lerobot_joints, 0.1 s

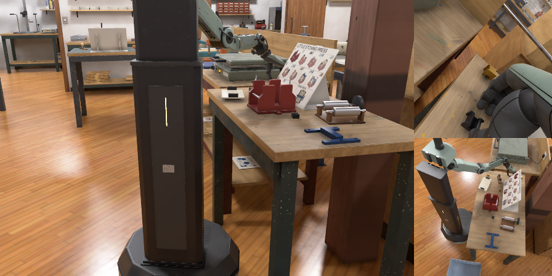R joints 32 47 43 -31 -67 45, 670 -474 920, -11 -4 -99, 29 -96 0, 35, tips 19 29 148, 27 83 150, 5 83 150, -16 84 145. Torso joints 722. Base. Camera -1507 -285 1300, 94 9 -32, 10 -100 0
{"j1.pos": 32.1, "j2.pos": 46.9, "j3.pos": 43.3, "j4.pos": -30.6, "j5.pos": -66.9, "j6.pos": 44.8, "grip.pos": 30, "thumb_x.pos": 19.5, "thumb_y.pos": 29.1, "thumb_z.pos": 148.5, "index_x.pos": 27.1, "index_y.pos": 83.1, "index_z.pos": 149.9, "middle_x.pos": 5.3, "middle_y.pos": 83.0, "middle_z.pos": 149.6, "ring_x.pos": -16.1, "ring_y.pos": 83.9, "ring_z.pos": 145.5, "t1.pos": 721.8, "forward.pos": 0.0, "left.pos": 0.0, "turn_left.pos": 0.0}

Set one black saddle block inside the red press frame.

{"j1.pos": 32.1, "j2.pos": 47.4, "j3.pos": 39.4, "j4.pos": -31.4, "j5.pos": -63.8, "j6.pos": 46.9, "grip.pos": 30, "thumb_x.pos": 19.6, "thumb_y.pos": 28.8, "thumb_z.pos": 148.5, "index_x.pos": 27.0, "index_y.pos": 83.3, "index_z.pos": 149.9, "middle_x.pos": 5.4, "middle_y.pos": 82.4, "middle_z.pos": 149.7, "ring_x.pos": -16.1, "ring_y.pos": 83.3, "ring_z.pos": 145.5, "t1.pos": 721.8, "forward.pos": 0.0, "left.pos": 0.0, "turn_left.pos": 0.0}
